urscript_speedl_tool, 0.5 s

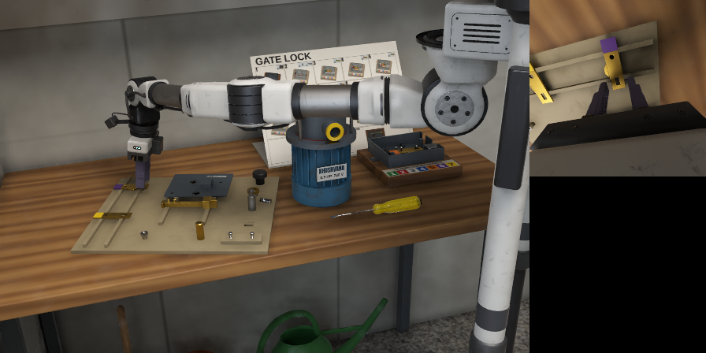R -328 624 1394, -14 99 2, 8 0 100, 34. Base. Camera 663, -2 41 91, 100 5 0

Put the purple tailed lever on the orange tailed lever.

speedl(in_tool([-0.003, 0.000, 0.017, 0.00, 0.00, 0.00]), a=5)
rq_move(175)
set_base([0.000, 0.000, 0.000])
